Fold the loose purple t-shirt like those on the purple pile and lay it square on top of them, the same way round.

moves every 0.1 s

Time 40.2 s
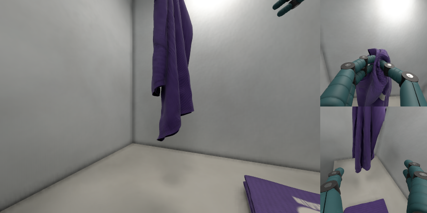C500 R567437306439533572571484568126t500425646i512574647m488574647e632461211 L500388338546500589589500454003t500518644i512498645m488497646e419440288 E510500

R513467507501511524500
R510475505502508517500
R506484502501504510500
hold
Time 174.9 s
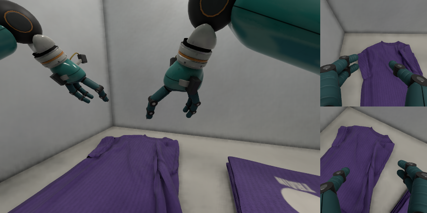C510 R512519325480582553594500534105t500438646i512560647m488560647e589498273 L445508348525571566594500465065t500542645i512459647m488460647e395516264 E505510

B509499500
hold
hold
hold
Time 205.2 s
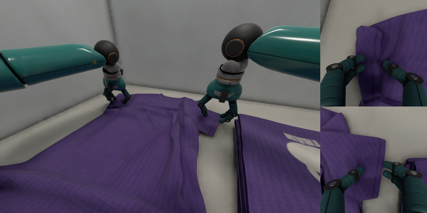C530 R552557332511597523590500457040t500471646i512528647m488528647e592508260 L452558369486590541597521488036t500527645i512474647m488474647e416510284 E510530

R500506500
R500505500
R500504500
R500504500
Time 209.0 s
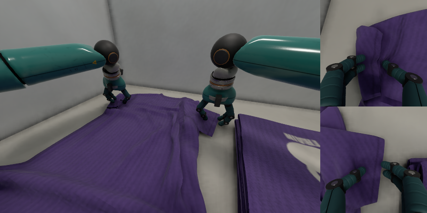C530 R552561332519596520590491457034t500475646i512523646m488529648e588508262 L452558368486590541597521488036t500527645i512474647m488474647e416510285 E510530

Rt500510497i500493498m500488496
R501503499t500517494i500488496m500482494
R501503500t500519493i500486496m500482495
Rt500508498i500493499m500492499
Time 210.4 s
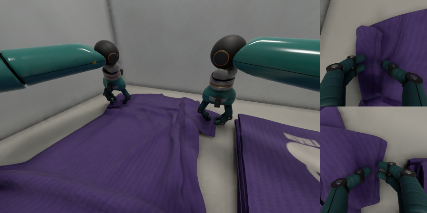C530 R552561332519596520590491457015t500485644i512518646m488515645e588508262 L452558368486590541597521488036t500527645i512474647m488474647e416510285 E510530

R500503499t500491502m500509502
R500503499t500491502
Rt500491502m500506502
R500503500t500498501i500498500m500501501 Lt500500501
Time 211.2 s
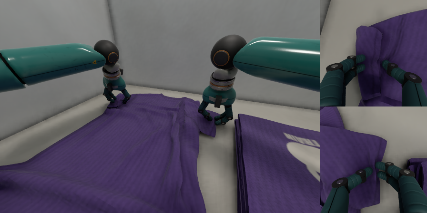C530 R552562332519596520590491457002t500492641i512510644m488512644e588508262 L452558368486590541597521488035t500527646i512474647m488474647e416510285 E510530

Rt500505499i500495499m500494499
R500501500t500499502i500499501m500499501 Lt500500499
R500502500t500497502i500501501m500501501 L500501500
R500503500t500496503i500502502m500502502
Rt500496502m500503502
R500504500t500496502i500502501
Ri500501501
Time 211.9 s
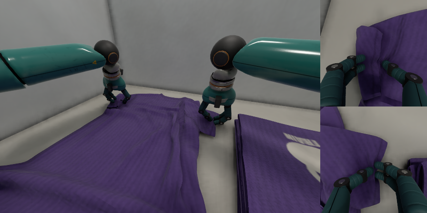C530 R552562332519596520590491457002t500491643i512510646m488509644e588509262 L452558368486590541597521488035t500527645i512474647m488474647e416510285 E510530

Rm500503502
R501503500t500496502i500503501m500505503
Rt500493502i500504500m500506502
Rt500492502i500505500m500507502
Rt500492502m500508503
R500503500t500492503m500507503 Lt500501501
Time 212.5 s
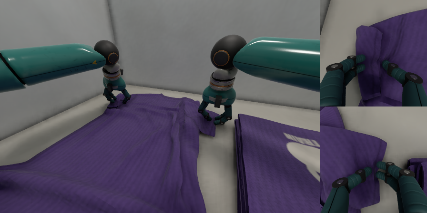C530 R552561332519596520590491457009t500487644i512515646m488512645e588508262 L452558368486590541597521488035t500527645i512474647m488474647e416510285 E510530

Rt500497501i500499500m500504502
Rt500505499i500494499m500498500
Rt500511496i500490497m500493498
R501503500t500514495i500489496m500491497
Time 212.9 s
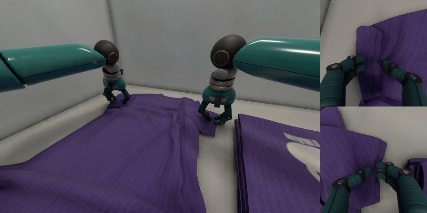C530 R552561332519596520590491457004t500490643i512511645m488512645e588508262 L452558368486590541597521488035t500527646i512474647m488474647e416510285 E510530

Rt500514493i500488495m500488495
Rt500508496i500492497m500491497
Rt500509496i500492497m500491497
R500502500
R500503500t500508496
Rt500507497m500492498
Rt500506497i500494498m500493498
Rt500505498i500495498m500494499 Lt500500499
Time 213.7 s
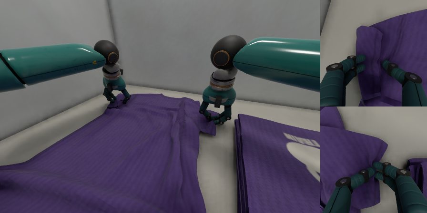C530 R553562332519596520590491457000t500495642i512507644m488508644e588509262 L452558369486590541597521488035t500527645i512474647m488474647e416510285 E510530

Rt500510495i500491496m500490497
Rt500514492i500487494m500487495
Rt500520487i500482491m500482491
R499503500t500522486i500481490m500481490
hold
Rm500481491 Lt500500501
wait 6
L500499500
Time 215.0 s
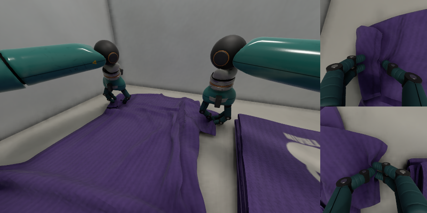C530 R552562332519596520590491457000t500496642i512505644m488507644e588508262 L452558368486590541597521488035t500527646i512474647m488474647e416510285 E510530

L500498500
L500498501501500503500
L500498501502500505500e501495503
L500499501502500506500
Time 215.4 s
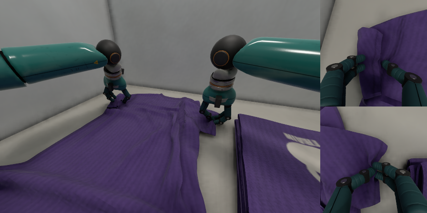C530 R552562332519596520590491457000t500496642i512505644m488507644e588508262 L452556369482589543596526488035t500527646i512474647m488474647e416509285 E510530

L498499501502500507500e500493504
L498499501502500507500
L497498502502500506500e499493504
L496499502502500504500
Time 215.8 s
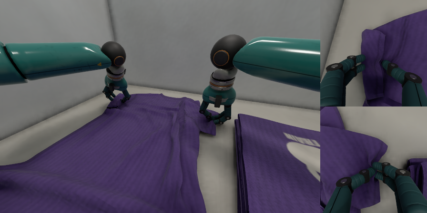C530 R552561332519596520590491457000t500496642i512505644m488507644e588508262 L451556369473585545593535489035t500527646i512474647m488474647e416506287 E510530

L495500502501500503500e497493502
L495501502
L495500502
L496501501500500500500
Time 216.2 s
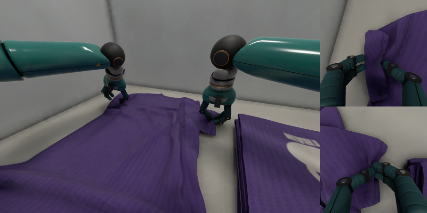C530 R552561332519596520590491457000t500496642i512505644m488507644e588508262 L449556370472584546592537489035t500527646i512474647m488474647e415504288 E510530

hold
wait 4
L501501501t500497499i500502499m500502499
L501502501t500491497i500506498m500506498
L501502501t500495498i500504499m500504499
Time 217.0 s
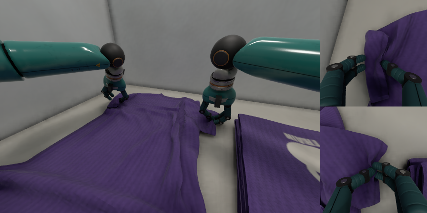C530 R552561332519596520590491457000t500496642i512505644m488507644e588508262 L449556370472584546592537489031t500524645i512476646m488476646e415504288 E510530

Lt500487496i500510498m500510498
L501502500t500501501i500499501m500499501
Lt500493499i500506499m500505499
L501501501t500503503i500500502m500500502
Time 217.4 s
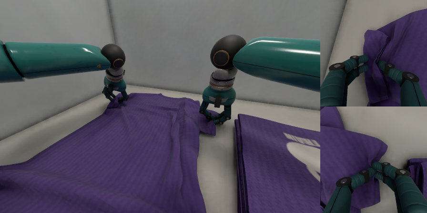C530 R552561332519596520590491457000t500496642i512505644m488507644e588508262 L449557370472584546592537489020t500518644i512481646m488481646e415505288 E510530

L501501501t500495499i500505499m500505499
Lt500484493i500513495m500514495
Lt500499500i500501500m500501500
Lt500507503i500496502m500496502
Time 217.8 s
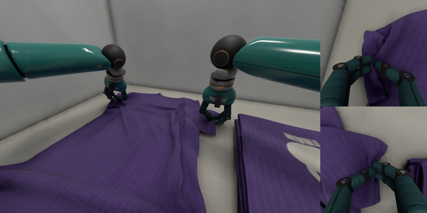C530 R552561332519596520590491457000t500496642i512505644m488507644e588508262 L449557370472584546592537489001t500508641i512490643m488490643e416505288 E510530

Lt500509504i500493503m500493503
Lt500504502i500498501m500498501
L501501501t500498501i500502501m500502501e500496502
Lt500490496i500508497m500508497e500495502
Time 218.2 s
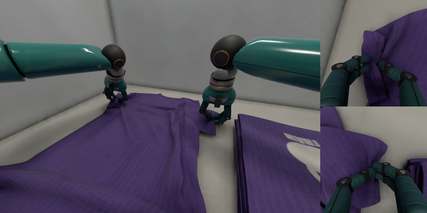C530 R552561332519596520590491457000t500496642i512505644m488507644e588508262 L450557370472584546592537489016t500517645i512484646m488484646e416504288 E510530

L501501501t500477489i500517493m500517493
L501501500t500470482i500524488m500524488
L502502499t500478487i500518492m500518492
L502501500m500517492
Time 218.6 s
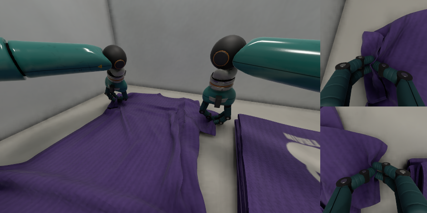C530 R552562332519596520590491457000t500496642i512505644m488507644e588509262 L450558370472584546592537489000t500504640i512493643m488493643e416504288 E510530

L502501500i500517492m500517492
L502501500
L502501500t500480488m500518492
L501501500
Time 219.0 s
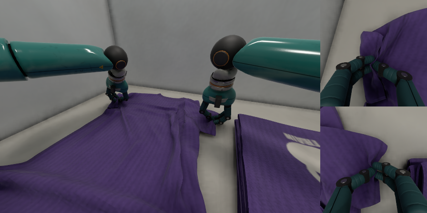C530 R552562332519596520590491457000t500496642i512505644m488507644e588509262 L451558370472584546592537489000t500505641i512494643m488493644e417504288 E510530

Li500517491m500518491
Li500518491
Lt500479487
hold
hold
Lm500519490
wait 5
R500501500 L500499500
R500498500 L500498500
R500495500 L500496501
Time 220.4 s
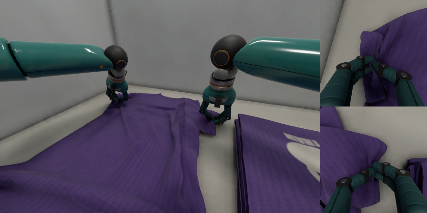C530 R552561332519596520590491457000t500496642i512505644m488507644e588508262 L451558370472584546592537489000t500504641i512494644m488493644e416504288 E510530

R501491500t500520488i500484492m500482492 L500494501
R501489499t500515492i500488494m500487494 L500493500
R501488499t500509496i500492497m500491497 L499493500
R501489500t500507497i500494498m500493498 L499493501
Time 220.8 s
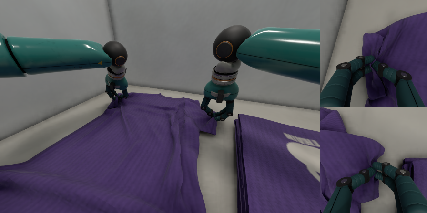C530 R553557332519596520590491457000t500496642i512506644m488507645e589507262 L451555370472584546592537489000t500504641i512494644m488493644e416502289 E510530

R501489500m500493497 L498493501
R502490499t500508496i500493497m500492497 L498493501
R502490499 L498494501
R502491499 L498495501
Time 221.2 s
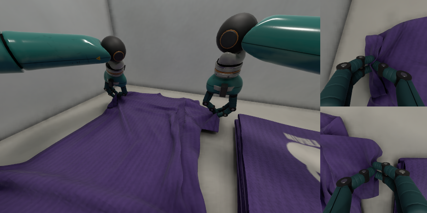C530 R553552331519596520590491457000t500495643i512506645m488507645e590505263 L450552371472584546592537489000t500504641i512494644m488493644e415501289 E510530

R502492500 L497496501
R502494499500500499500t500509496 L497497501
R502495499500500498500 L497498501
R503495499499501497500 L496498501
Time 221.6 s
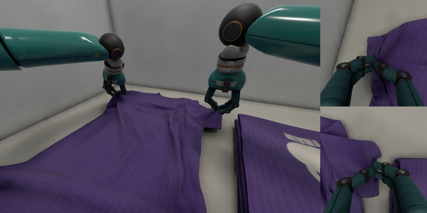C530 R554549331520596520590490457000t500495643i512506645m488507645e590504263 L449550371472584546592537489000t500504641i512494644m488493644e414500289 E510530

R504495498499501496500i500492497 L495498501
R504495498500501496500 L494498502
R505495498500501496500 L493498502
R506495498500501496500m500491496 L491498502
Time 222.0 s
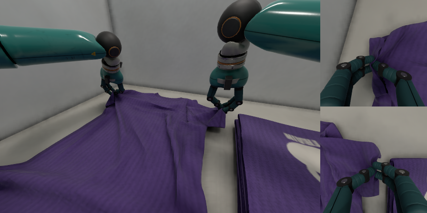C530 R556547330526595519588485456000t500495643i512505645m488507645e590503264 L446549372472584546592537489000t500504641i512494644m488493644e413499289 E510530

R507496498500501496500 L491499503
R507497497500501496500 L490499503
R508497497500501496500 L489498503
R509497497499501496500 L488499503
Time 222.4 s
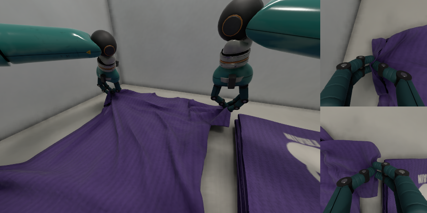C530 R560545329532593519587480454000t500495643i512505645m488507645e591502264 L442548373472584546592537489000t500504641i512494644m488493644e410498288 E510530

R509497497499501496500 L487500504
R509498496500501496500e506495500 L487499504
R509498496500500496500 L487499504
R509498497500500496500 L487499503
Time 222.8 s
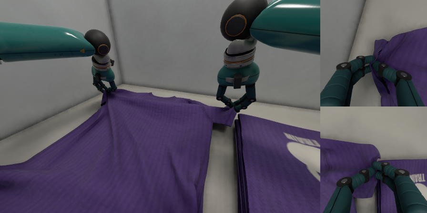C530 R564544327538591518585474454000t500495643i512505645m488507645e593500264 L437548375472584546592537489000t500504641i512494644m488493644e408497288 E510530

R508499497500501497500 L489499503
R507500498500501498500 L491500503
R505501498 L493501502
R503500499500500499500
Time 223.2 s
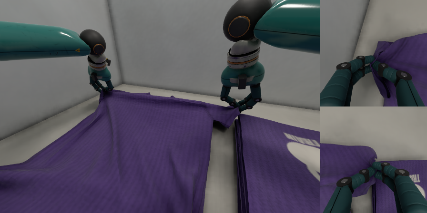C530 R566543326540590518584472453000t500495643i512505645m488507645e595500263 L433548376472584546592537489000t500504641i512494644m488493644e406496287 E510530

hold
Rt500510495
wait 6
Lt500481489i500517492m500517492
Lt500486492i500512494m500513494
Lt500491496i500508497m500508497
Lt500496499i500504499m500504499
Lt500498500i500502500m500502499
Lt500499500i500501500m500502499
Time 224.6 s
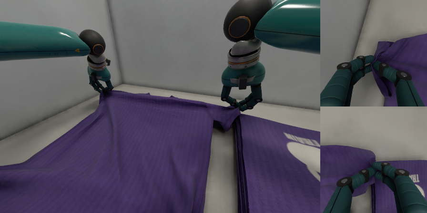C530 R567543326541589518583471453000t500495643i512505645m488507645e595500263 L433548376472584546592537489000t500506643i512493645m488493645e406497287 E510530

L498500501t500500501m500501500
L497500501i500501500
L496500501t500500501i500500501m500501500
L496500502
